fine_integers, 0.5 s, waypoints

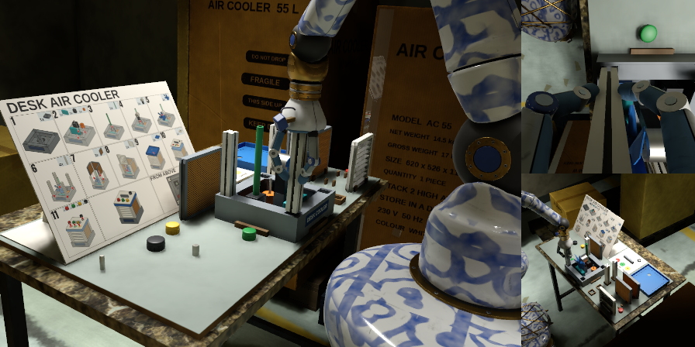R 412 -195 152, 0 2 -100, 87 -49 -1, 22, tips 0 -19 147, 17 10 147, -16 10 146. Base. Camera 45 583 437, 47 -82 -32, -85 -52 6
41185,-19538,15213,-26987,-15682,-161,2237,0,-1888,14665,1740,1008,14656,-1590,959,14551,0,0,0

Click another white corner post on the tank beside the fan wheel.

41208,-19665,14000,-26890,-15625,-238,695,100,-121,13821,-185,-759,13355,-37,-20,13708,7,0,0
